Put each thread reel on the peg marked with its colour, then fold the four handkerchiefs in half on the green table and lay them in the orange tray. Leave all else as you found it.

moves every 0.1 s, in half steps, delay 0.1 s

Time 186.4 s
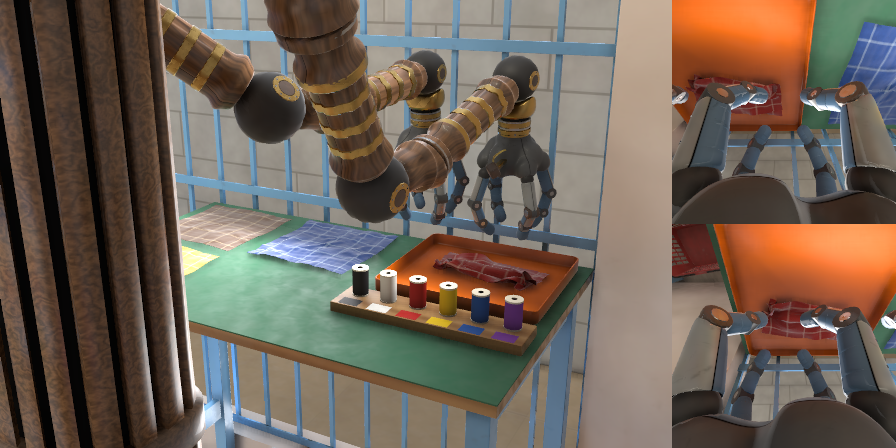C520 R583631603504600507476494597070t500455679i545500679m500545679r455500679e511588524 L545631626505600508403506477069t500545679i545500679m500456679r455500679e473561541

R475498507t500502500i498500500m500498500r502500500 L475498507t500498500i498500500m500501500r502500500
R466498511498500501500t500504499i495500498m500496499r504500499 L466498511498498501500t500496499i495500499m500505499r505500499
R456500514t500502500i498500500m500498500r502500500 L455500516t500498500i498500500m500502500r502500500
R444500522498500501500t500503499i496500499m500497499r503500499 L442502522498500501500t500497499i497500499m500504499r504500499
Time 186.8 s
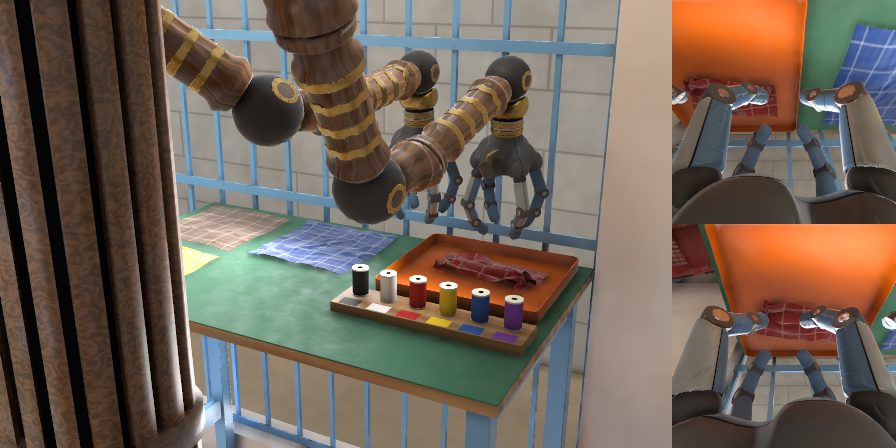C520 R576632606504600507476494597064t500458679i541500678m500542678r458500678e508589523 L538631629504600507403506476063t500542679i541500678m500459679r459500679e471563541

R436500524499500502500t500506498i491500497m500492497r508500497e476500513 L432504523497500503500t500501500i501500500m501500500r501500500
R432500525497500503500t500501500i499500500m500499500r501500500 L430502525497500503500t500497499i496500499m500505499r505500499
R432502525t500503499i495500499m500495499r505500499 L428502526t500499501i499500501m500501501r500500501e487514512
R432500525498500501500t500498501i503500502m500502502r497500502 L430502525496500501500t500497499i496500499m500504499r504500499
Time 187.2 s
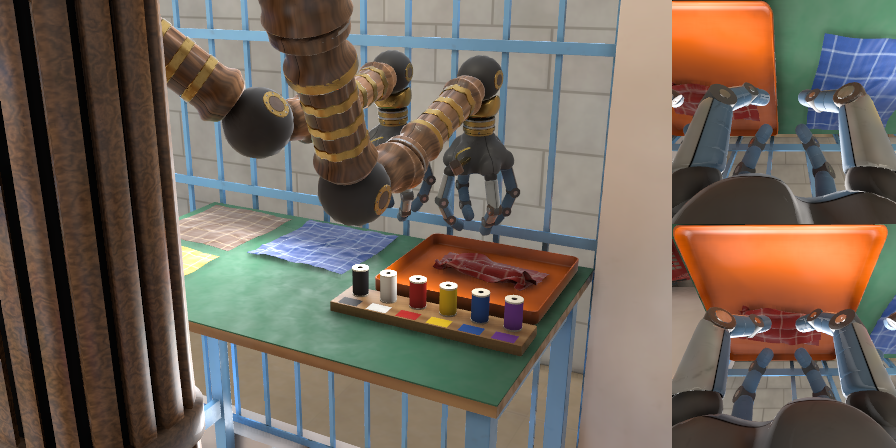C520 R563632610503600505476496597057t500461678i537500677m500538677r461500677e502589524 L525632633503600505403504476059t500540678i540500678m500461678r462500678e466568541

R434500522497500503500t500501500i498500500m500498500r502500500 L430502525t500500501i500500501m500500501r500500501
R434502522t500506498i491500497m500492497r508500497 L431502527497500503500t500499500
R432502525499498502500t500499500i500500501m500501500r499500500 L431502527t500499501i499500501m500500501
R432502525497498503500t500502500i496500499m500496499r504500499 L428502526497500503500t500497499i496500499m500505498r505500498e489510520
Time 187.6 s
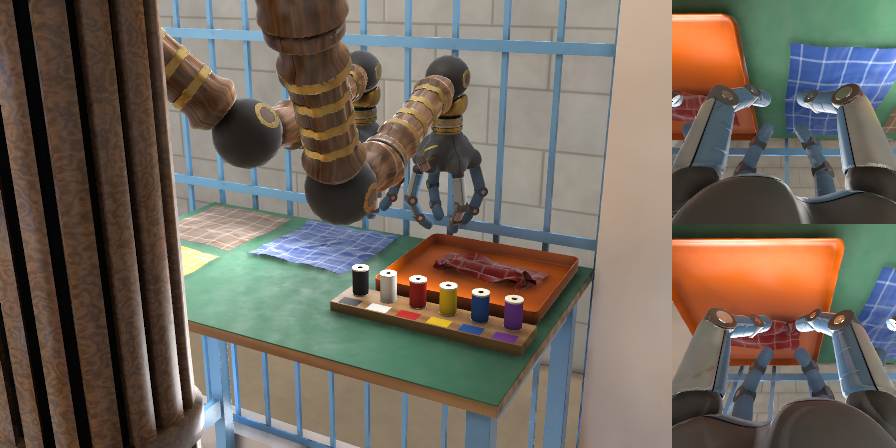C520 R549633616501600503476497597049t500465677i532500676m500534676r466500676e498589525 L510633639502600503403503476058t500539679i539500679m500461679r462500679e462573544

R432500525t500497502i506500502m500504503r496500503 L430502523t500499500i499500500m500501500r501500500e489508520
R434502524498500501500t500501500i498500499m500498500r502500500 L432504525499500502500e485510521
R435506522498500501500t500499501i504500502m500503502r497500502 L432508523
R435510520i503500501m500502501 L435510522498500501500m500499500r499500500
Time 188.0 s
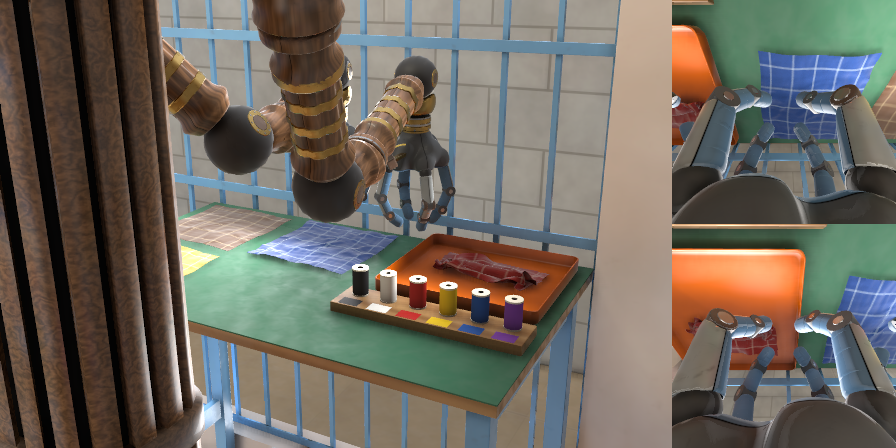C520 R532634622501600500476500597053t500463678i534500678m500535678r464500678e493589527 L493634646501600501403501476055t500537679i538500679m500463679r463500679e458576547

R439512519501500502500t500499501 L437512521
R440516516 L437514519
R440518516 L438518517e483512513
R440518516500500500500 L438520515
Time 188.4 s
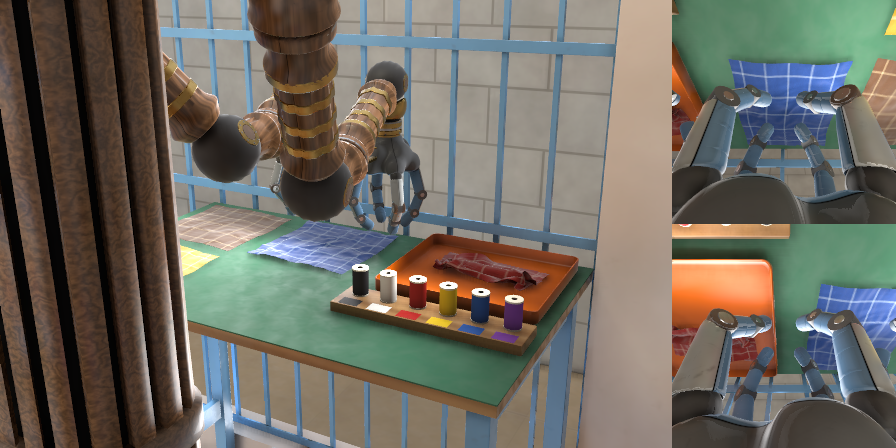C520 R520638626500600500476500597056t500462679i537500679m500537679r462500679e489589528 L480637650501600500403501476055t500538679i538500679m500463679r463500679e453580549

R440516516 L438518515
R442518514 L438518517
R444518513 L440518516
R449516512 L448516514
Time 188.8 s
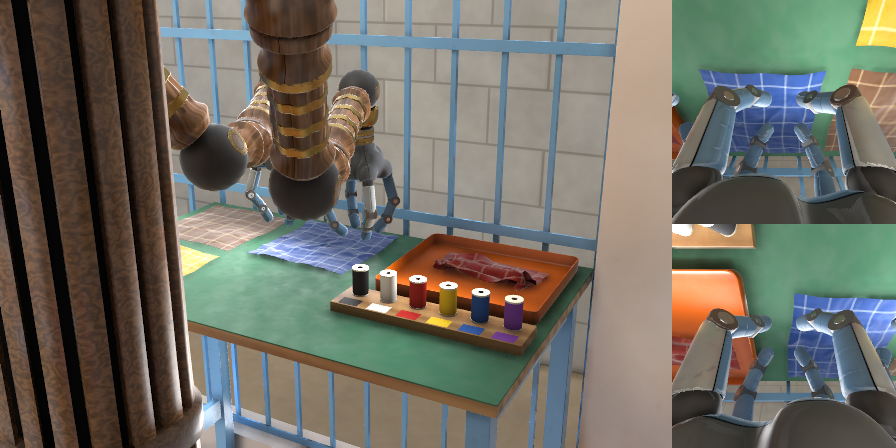C520 R506642630500600500476500597056t500462679i538500679m500537679r462500679e485588529 L465642654501600500403501476055t500538679i538500679m500462679r462500679e447584552

R458512512 L457512510e491504513
R471508506 L469508506
R480504503 L478504504501500502500
R490502501 L488502501
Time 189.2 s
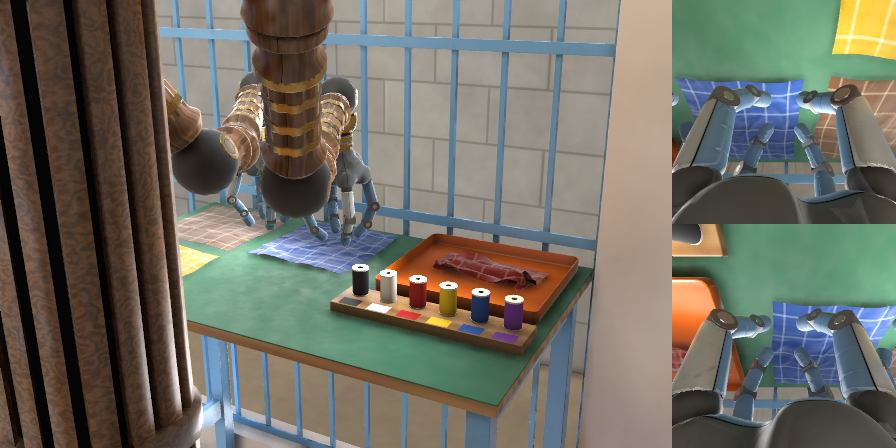C520 R499645632500600500476500597056t500462679i538500679m500537679r462500679e482588529 L458645656501600500403501476055t500538679i538500679m500462679r462500679e444585553

hold
hold
hold
hold
hold
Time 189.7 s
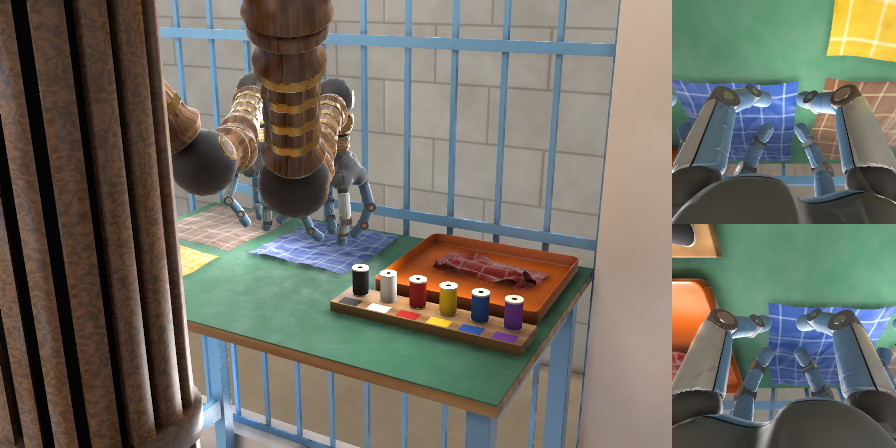C520 R498645632500600500476500597056t500462679i538500679m500537679r462500679e482588529 L457645657500600500403500476055t500538679i538500679m500462679r462500679e444585553

R501498496 L503498497
R503498495
hold
hold
hold
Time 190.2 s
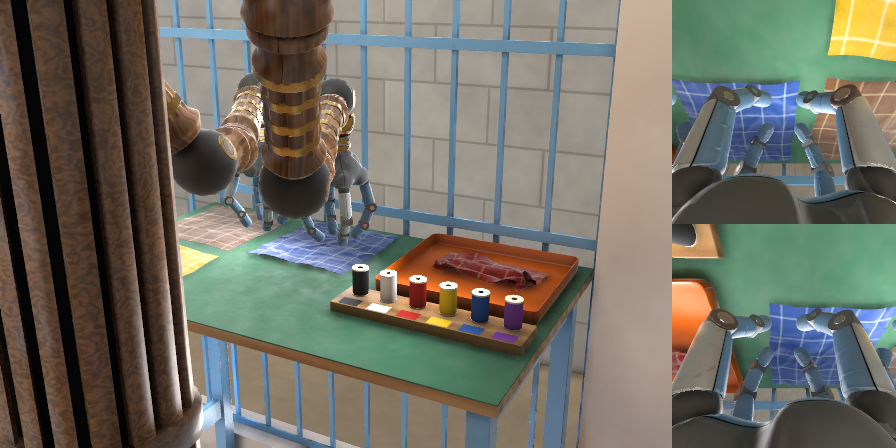C520 R498645632500600500476500597056t500462679i538500679m500537679r462500679e482588529 L458645657500600500403500476055t500538679i538500679m500462679r462500679e444585553

R499506498 L499506498
R498518501 L501516498
R498528501e495496505 L504528499
R500534500 L504536501
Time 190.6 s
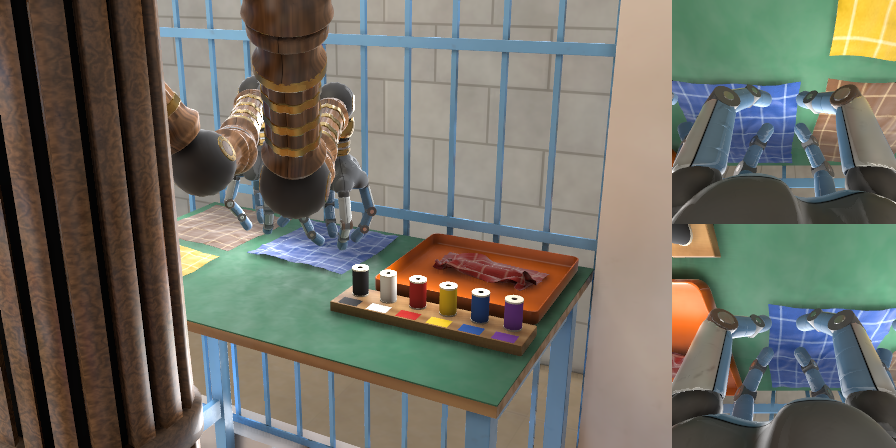C520 R498649632500600500476500597056t500462679i538500679m500537679r462500679e482588529 L458649657500600500403500476055t500538679i538500679m500462679r462500679e443586553

R500538500 L502538501
R500538500 L504538499
R500534500 L504532499
R500526500 L502526499
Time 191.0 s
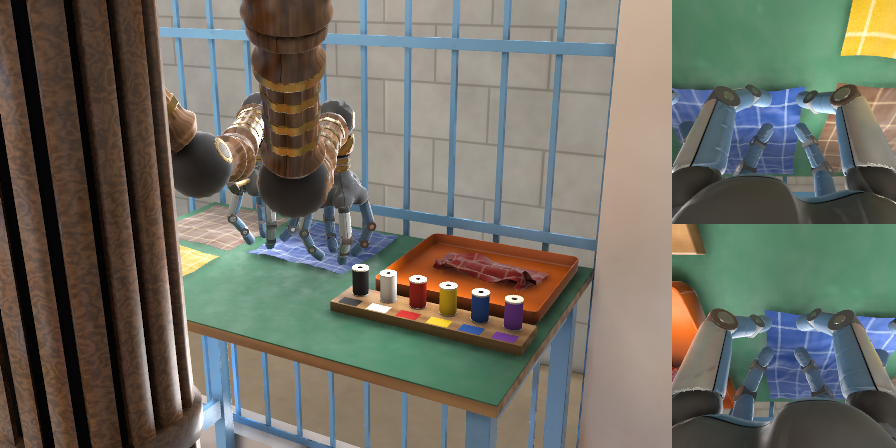C520 R498658633500600500476500597056t500462679i538500679m500537679r462500679e482588529 L459657657500600500403500476055t500538679i538500679m500462679r462500679e442587554

R499518498 L501520498e504496505
R499514498 L499514498
R499510498 L499510498
R499506498 L499506498
